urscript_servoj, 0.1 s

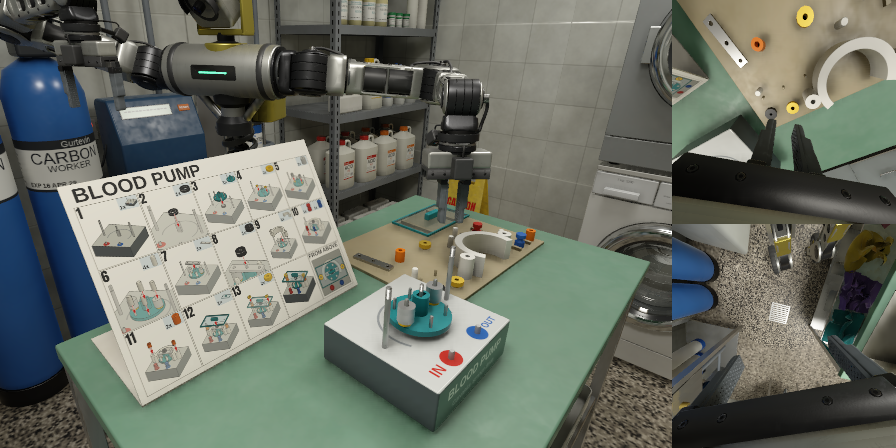R joints 122 52 -90 128 -59 98 -102, 295 -171 314, 0 0 -100, 0 100 0, 110. L joints 102 108 -101 100 85 -86 12, 278 575 147, 8 3 -100, -34 94 0, 22. Torso joints 476. Base. Camera 1026 580 440, -88 -26 -40, -29 96 1
servoj([2.1225, 0.9132, -1.5629, 2.2323, -1.0300, 1.7065, -1.7824]) # right
rq_move(0) # right
servoj([1.7887, 1.8887, -1.7676, 1.7497, 1.4866, -1.5096, 0.2121]) # left
rq_move(205) # left
set_torso([0.476])
set_base([0.000, 0.000, 0.0000])

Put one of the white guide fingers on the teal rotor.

servoj([2.1165, 0.9157, -1.5675, 2.2399, -1.0391, 1.6995, -1.7807]) # right
servoj([1.8066, 2.0710, -1.8100, 1.8587, 1.4325, -1.4718, 0.2169]) # left
set_torso([0.479])
